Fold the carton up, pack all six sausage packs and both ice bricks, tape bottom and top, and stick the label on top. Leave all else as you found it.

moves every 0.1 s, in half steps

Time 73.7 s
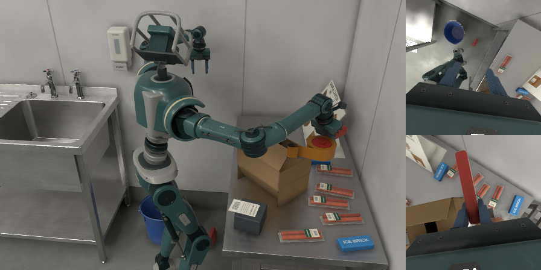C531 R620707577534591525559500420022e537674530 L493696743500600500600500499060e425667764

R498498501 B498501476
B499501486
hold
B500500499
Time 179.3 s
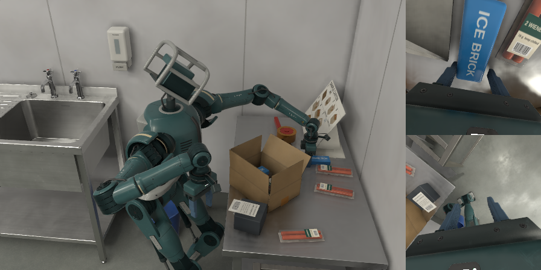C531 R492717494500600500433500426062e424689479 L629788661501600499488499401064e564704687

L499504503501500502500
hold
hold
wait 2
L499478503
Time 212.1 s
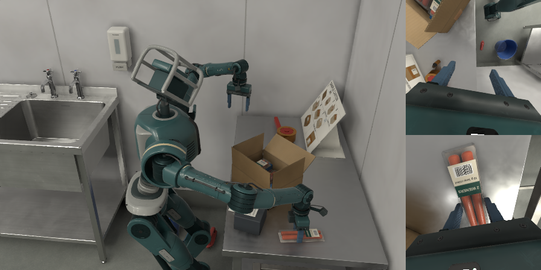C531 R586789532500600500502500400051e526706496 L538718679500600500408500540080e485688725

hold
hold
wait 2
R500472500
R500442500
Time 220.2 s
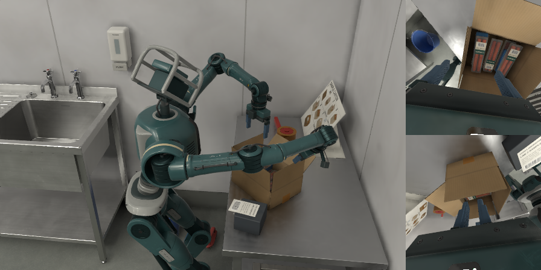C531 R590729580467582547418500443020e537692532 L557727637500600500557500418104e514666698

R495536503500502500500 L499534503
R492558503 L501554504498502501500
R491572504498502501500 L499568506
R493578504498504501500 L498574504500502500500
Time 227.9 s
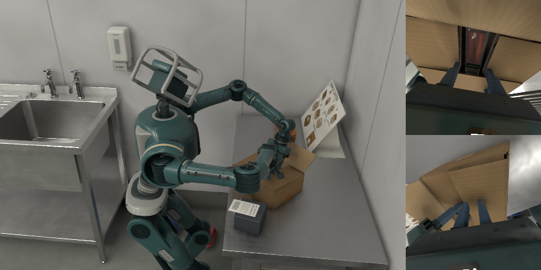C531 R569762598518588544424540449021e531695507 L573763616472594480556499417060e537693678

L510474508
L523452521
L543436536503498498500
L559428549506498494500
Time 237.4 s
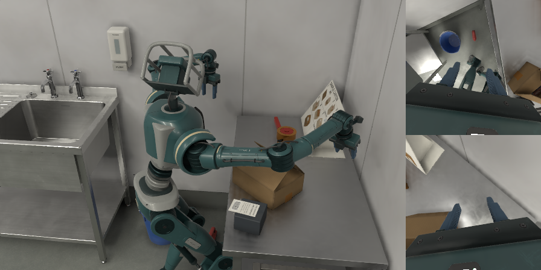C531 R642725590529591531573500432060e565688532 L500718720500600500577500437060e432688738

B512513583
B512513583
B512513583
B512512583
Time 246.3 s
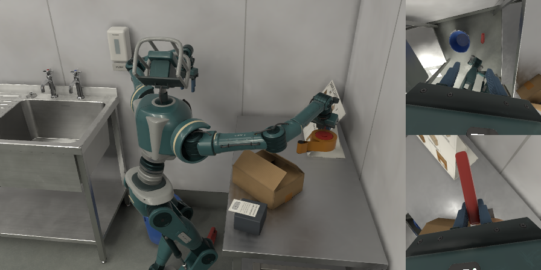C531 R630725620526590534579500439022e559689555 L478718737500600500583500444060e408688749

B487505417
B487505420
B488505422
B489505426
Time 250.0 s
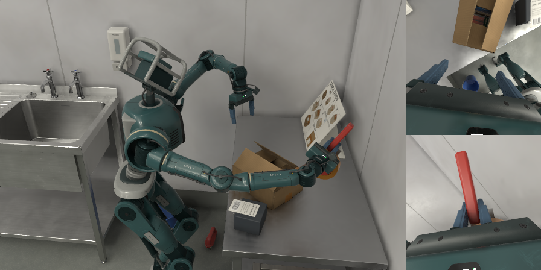C531 R622699566565482573572546447022e511717533 L542715648513598486424501435110e504671722

R523584456538534506500 L533540445497508499500e537504454
R514590452534532511500 L535542448
R503594447529532514500 L536546452
R496592450524530515500 L533548456
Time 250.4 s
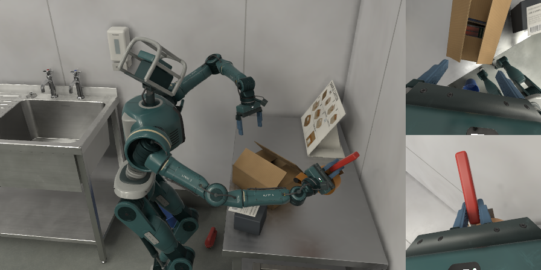C531 R626720555584469545553565446022e505736535 L550725635512598484421500439110e512673712

R491576458519522514500 L526540466
R491552472512514511500 L519528478
R494524484506508506500 L509514489
hold
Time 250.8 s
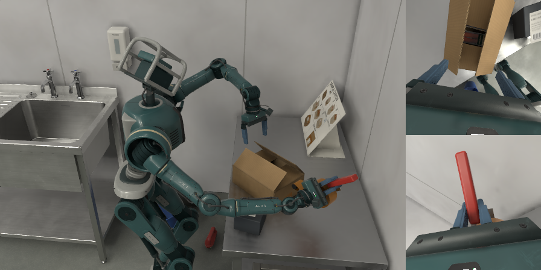C531 R624732548591472531541574447022e499745535 L555731629512598484421500439110e516675706

hold
R499496503
hold
R500498500503500501500
R501502502 L501506502
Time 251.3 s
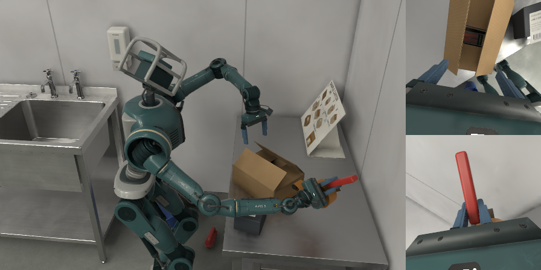C531 R624732549591472531541574447022e499745535 L555731629513598483421500439110e516675706

R499510503 L501518502
R499520506 L502532503
R497532507 L504544502
R498538508 L504552502
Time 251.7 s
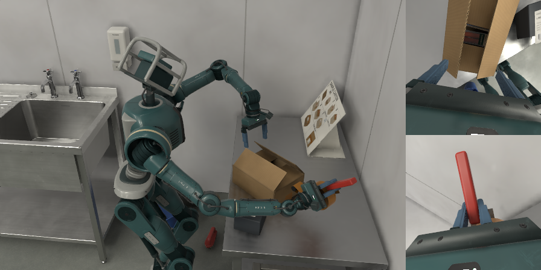C531 R624737549591472531541574447022e499746537 L556737630513598483421500439110e517678707

R497540509 L501556502
R495538511 L498554501500498500473e506516498
R492538510 L498550501
R496526508 L500544500500500500460
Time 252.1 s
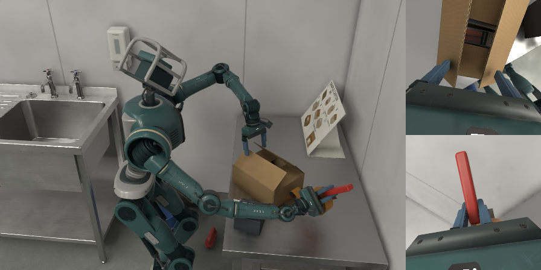C531 R623745551591472531541574447022e499749541 L556749630513598484421500438099e519682706

R498512504 L500542500500500500464
R500500500503500501500 L498540501500500500462
R500498500 L498540501
L498540501500500500476
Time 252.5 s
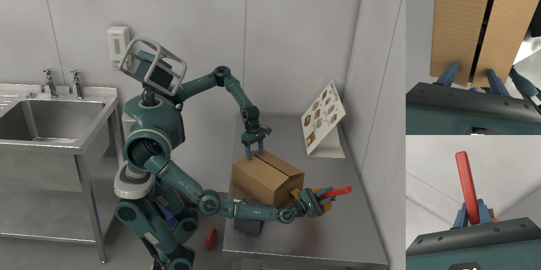C531 R623747552591472530541575448022e499749542 L556756630513598483421500438068e520686706

L498536501
R496498505 L498534501
R490500514 L498532501
R488500518 L498532501
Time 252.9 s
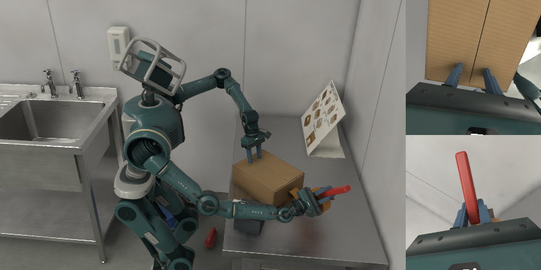C531 R621747553591472530541575448022e498751542 L556761630514598483421501438049e520688706

R489500517
R495500511
R498502508
L498532501
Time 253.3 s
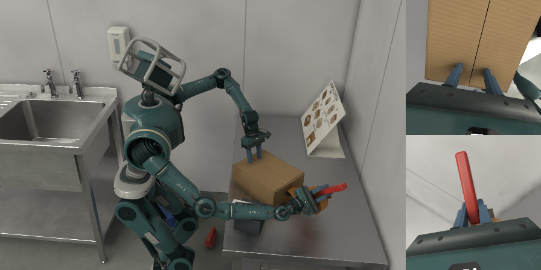C531 R619747555591471530541574446022e496753542 L556761630514598483421501438049e520688706

R502502506504500502500
hold
hold
R503484508503498501500 L498528501
R501464509500498500500 L498524501
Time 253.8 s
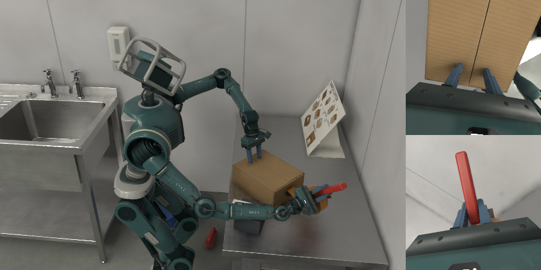C531 R619746555591470531542573446022e495753542 L556761630514598483421501438049e520688706

R496446512496500498500 L498522501
R491438518490500492500
R483422525482500483500
R479410530474500479500
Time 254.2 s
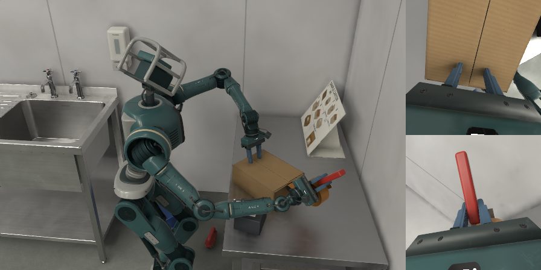C531 R617733559588467533547564439022e494753538 L556761630514598484421501438049e520688706

R476412535471500478500
R470426542471500478500
R460446555470500477500
R452464565470500477500
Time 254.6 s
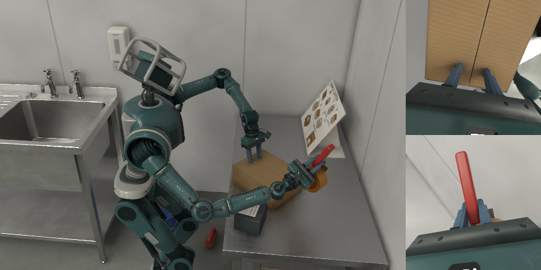C531 R610717568582461541555540427022e492753534 L556761630514598483421501438049e520688706

R450484569473500477500e481520501
R457494562474500479500e483518504
R477500537483498485500e490512507
R493500514e498504504
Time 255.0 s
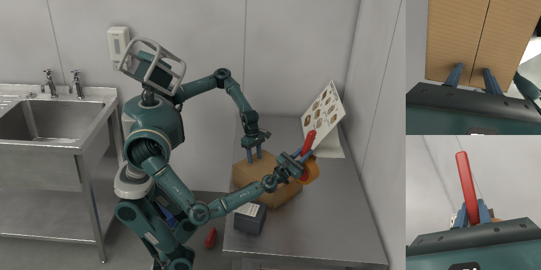C531 R601714580576457549560519422022e489757535 L556761630514598483421501438049e520688706

Re498502501
hold
R499506506497500499500
R477502537487502492500
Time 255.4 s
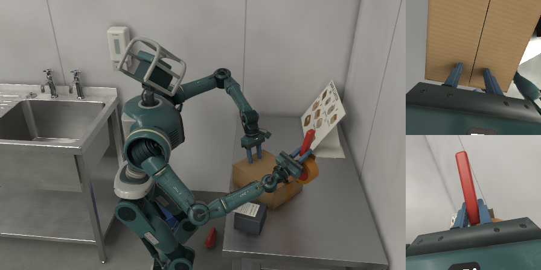C531 R600714581576457549560517422022e489757535 L556761630514598483421501438049e520689706

R449496572477502484500 L499520503499502503465
R434498589471500478500 L503502505499502506500
R433500590471500478500 L511484512498504511500
R432506593470500479500 L531472525493506522500
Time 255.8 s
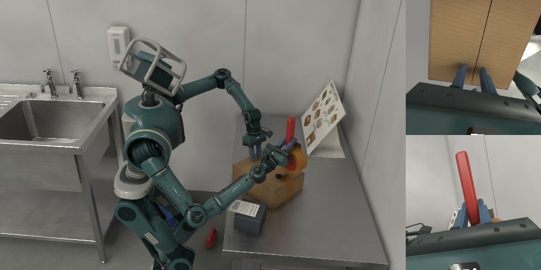C531 R586711599570457557560493421022e485760536 L558759632508598482420496440026e520689706

R431510594470500479500 L552472542490508528500
R432514593471500478500 L560490551491508533500
R434520592472498480500 L558504548491508533500
R431524591473498482500 L538518532489510531500
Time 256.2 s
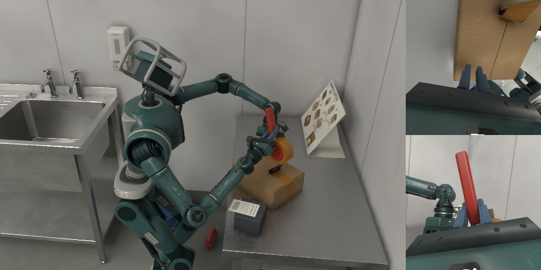C531 R571711619563459566557466425022e484761536 L570757642484595475421472446014e522695705

R433526590475500483500 L517526515488508529500
R433530590475500483500 L503532505493506519500
R434532589477500484500 L501532502
R434534589477498484500 L501536502
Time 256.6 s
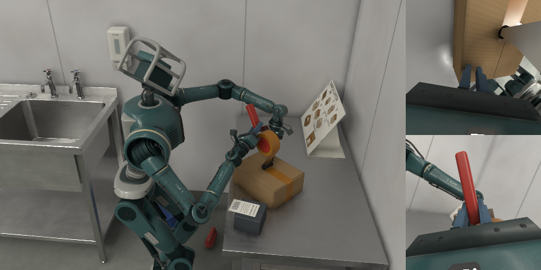C531 R556716638557464574549443434022e488758536 L571760643473592471422461451012e524701699

R438538587476498485500 L500542500
R441540585476500485500
R443542584477500484500e530486531 L498542501
R443544584478498486500e527492540
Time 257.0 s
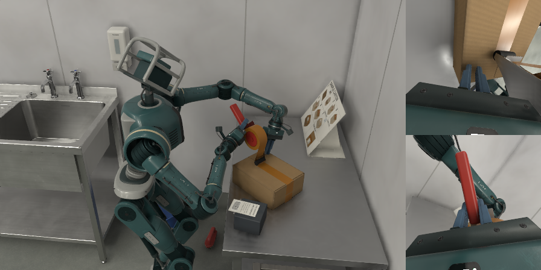C531 R544722653553470580539426446022e495752539 L571760643473592471422462451011e524701699

R444546583478500486500e525490546
R447550579478500486500e523490549
R447552576477500487500e519494554
R451554574477500487500
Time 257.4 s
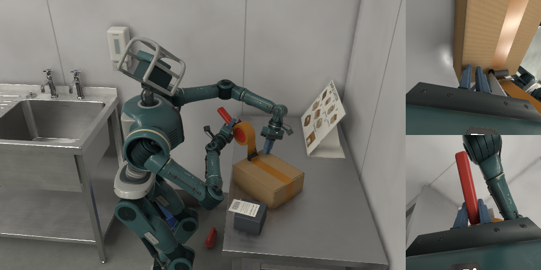C531 R530732671549481585525410465022e502748548 L571760643473592471422462451011e524701699

R452552573478500486500e521486560
R457546565481500486500e529468562
R463542556483500489500e530460559
R478550536482500488500
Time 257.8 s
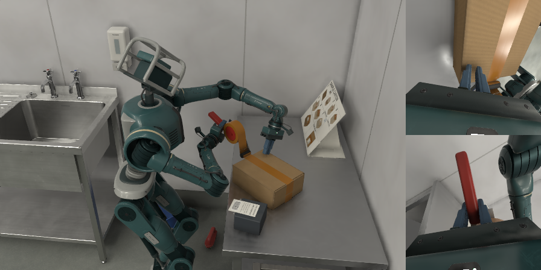C531 R520742684547488587515404479022e507743561 L571760643473592471422461451011e524701699

R494556516482500488500
R508544497489500491500
R516524487
R517514486
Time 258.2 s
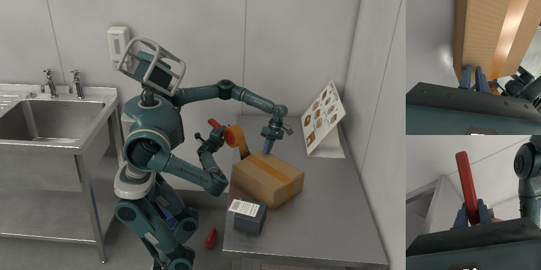C531 R521750684546491588510402484022e507743562 L571760643473592471422461451011e524701699

R512512489497500499500
R513508491
hold
hold
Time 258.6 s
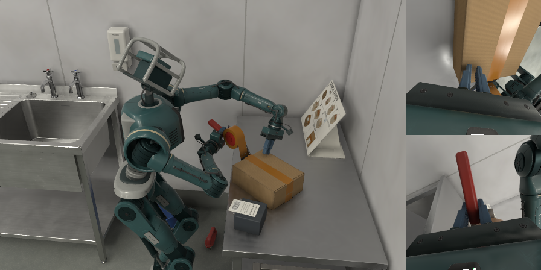C531 R520751683545491589511402484022e506744561 L571760643473592471422461451011e524701699

R514514496
R512524497
R513524494500502500500
R515514490505502504500
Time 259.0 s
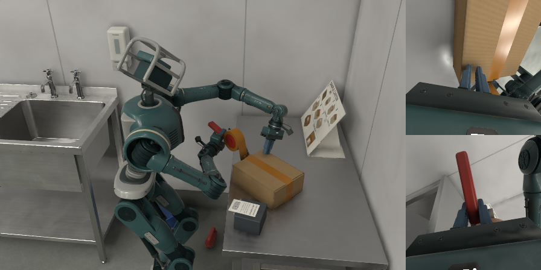C531 R521755683546490588513402483022e505746561 L571760643473592471422461451011e524701699

R522486483512502511500
R527460475521502517500
R529448468525502519500
R533446466527502518500
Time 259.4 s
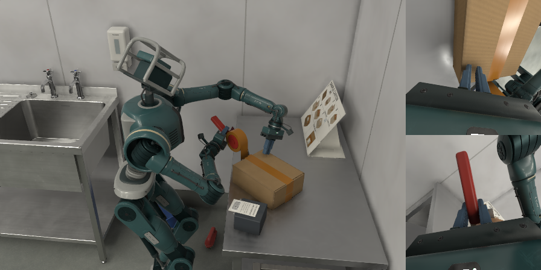C531 R524746679548481586527410466022e503749557 L571760643473592471422461451011e524701699

R535448462527502518500
R538452460527502518500
R539454457525502519500
R541456456525502519500
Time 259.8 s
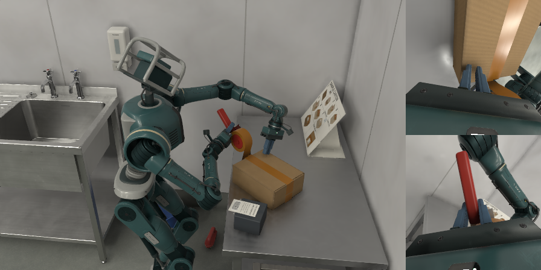C531 R530736671552471581541426447022e500752552 L571760643473592471422461451011e524701699

R539462455524502518500e494500473
R541468456523502516500e495500474
R539472457521502513500e494500477
R534480465517504511500
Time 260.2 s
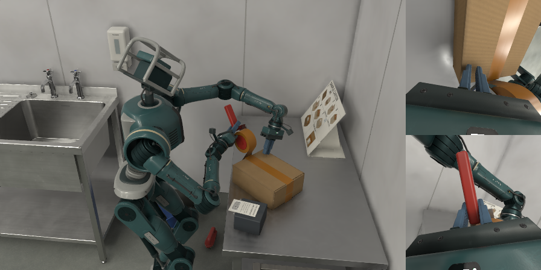C531 R536729663556464575551444435022e498753548 L571760643473592471422462451012e524701699

R513492494
R489504527494502494500 L498538501
R474504544490500492500 L500520500
R473500542491500494500 L500502500
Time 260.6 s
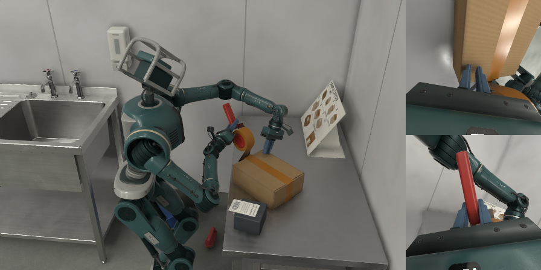C531 R533729668557465574549442435022e498754551 L571760643472592472422461451012e524701699

R485500524 L500498500
R494498509496500498500
hold
hold
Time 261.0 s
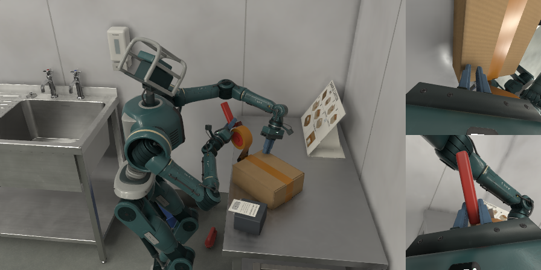C531 R532729670556466575548440436022e498754554 L570760643472592472422461450013e524701700

R496472505502492496500 L505484518500498500540
R489440509506484491500 L510462537500498500540
R481404515509476484500 L511436560500500500540e487464528
R476382514507468481500 L508418574502500499535
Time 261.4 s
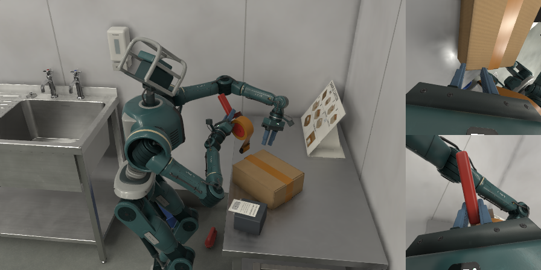C531 R529714673543458580553440440022e502750554 L572750652472592472423461450040e523697703

R484374506496460479500 L504410582
R504386492481460479500 L495410583
R547428469465472487500 L488414583500502500500
R585472448453488498500 L482416584
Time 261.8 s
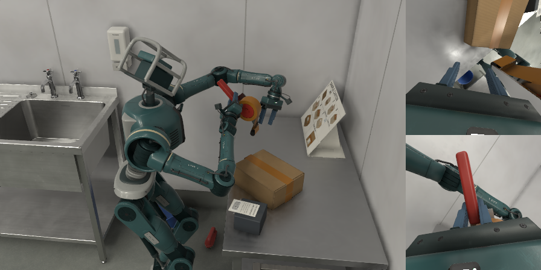C531 R534695669518470594558427466022e512730547 L571731670473592472422462450061e517688712

R606506432453502509500 L474418584501502497500
R610526427458512516500 L467422587504502495500
R605540423464518519500 L456428589507500496500
R602544418469522523500 L449436589507500496500e446472555
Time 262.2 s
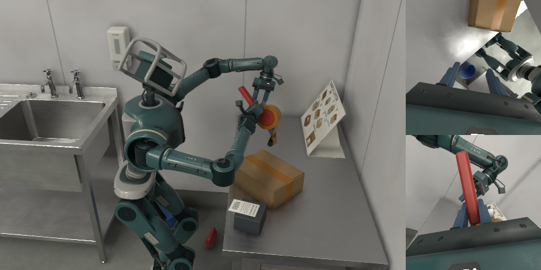C531 R557702653527501596567428482022e512707533 L563714689476594475421466449061e508682724

R596550412473524525500 L440446590510500493500e434474560
R588550408475524524500e481452467 L430458590513500491500e424478563
R582552402476524525500e481458472 L418482586518498491500e411498569
R577550396478526529500e481454474 L412504578520498487500
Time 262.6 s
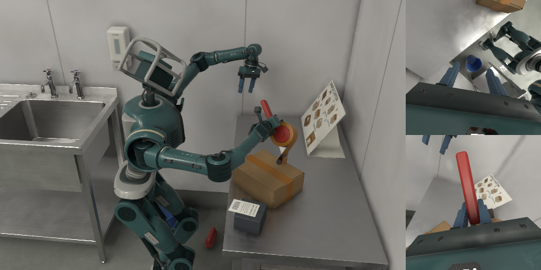C531 R575713633541524588577440480022e508696525 L547708708483597485419478446061e492679738

R569544391480528528500e481450479 L409534558522500483500
R563544389481530529500e482452483 L413556536524502479500
R557542383484532530500e480454484 L431560512518504481500
R552540379484534530500e482460488 L455548497511504483500
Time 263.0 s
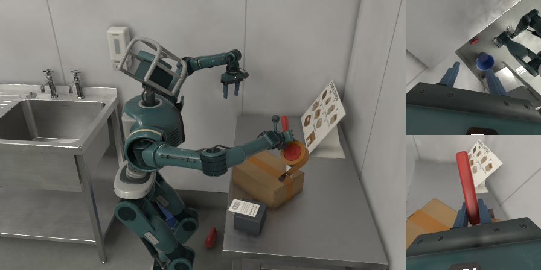C531 R588723609551545573584456468022e504687521 L531719714498600499416498445061e473689750

R544536375484534530500e481460489 L478526493
R536534373487534530500e483462492 L492508496
R527532371489538531500
R521532369491540533500
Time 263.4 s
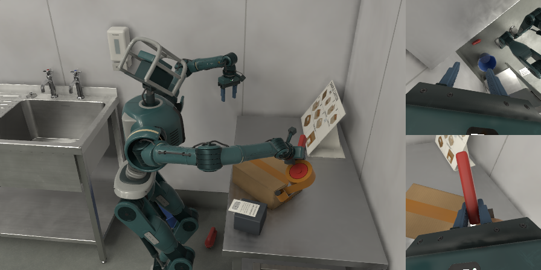C531 R595730581556563554581472449022e500680518 L529721713500600500416500446061e470692751

R511528368491540533500 L500500500500500500500
R502526366491540533500e487490487
R495524366493542533500e487506480
R487524365494546535500e486516476
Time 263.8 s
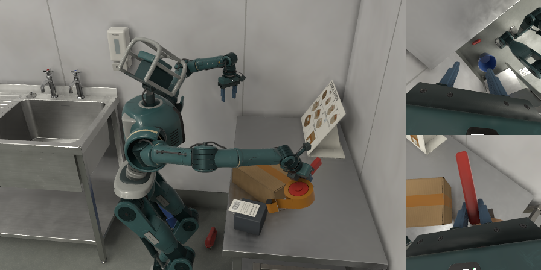C531 R596736552552578535566488426022e496678514 L529721713500600500416500446061e470692751

R476524367494548535500e486516476
R471520373495546532500e487510480
R470514397496538527500e492512484
R476510427497530521500
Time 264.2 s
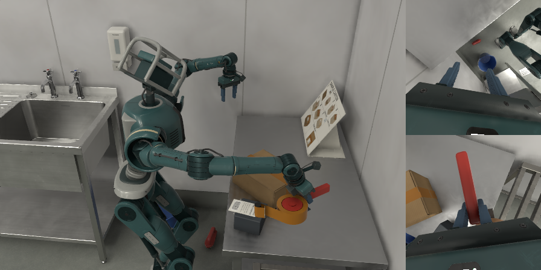C531 R590740528542589518542498409022e493681509 L529721713500600500416500446061e470692751

R486506464499516513500
R493500490
hold
R498498501
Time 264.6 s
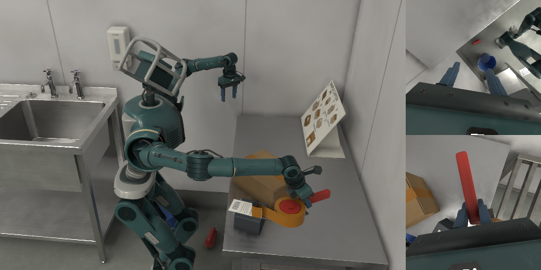C531 R589741525540590516538500407022e492682509 L529721713500600500416500446061e470692751

R500498500498500504500
B501500504
B502500512
R498496501 B503499520
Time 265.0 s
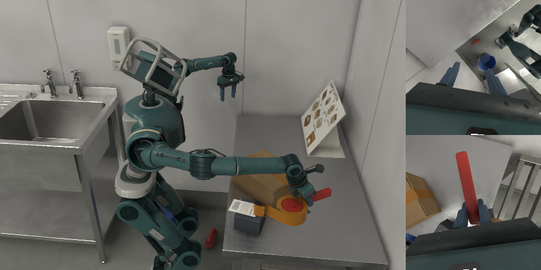C531 R592741528539591517540500408022e495682510 L527721715500600500417500444061e468692752

B505499528
B506499536
B507499544
B508498551
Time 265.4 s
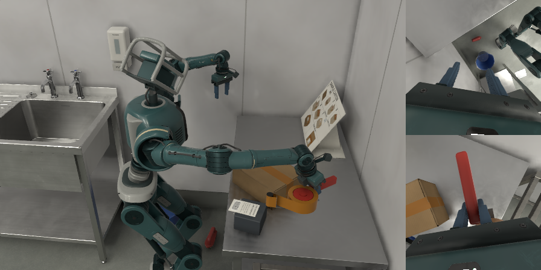C531 R604740546537591521550500413022e508682516 L519721725500600500424500435061e457692754

B510498557
B511498563
B512499568
B512499573
